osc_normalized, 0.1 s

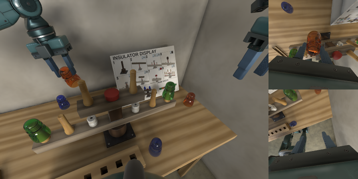R 372 -298 376, 1 0 -100, 24 -97 0, 59. L 492 257 301, -2 -16 -99, 6 -99 15, 46. Base. Head 0 40. Camera 114 0 535, 76 0 -64, 0 -100 0

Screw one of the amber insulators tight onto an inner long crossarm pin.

[0.000, 0.000, 0.000, 0.000, 0.000, 0.000, -0.07, -0.085, -0.001, 0.006, -0.023, 0.058, 0.180, 0.34, 0.000, 0.000, 0.000, 0.000, 0.000]
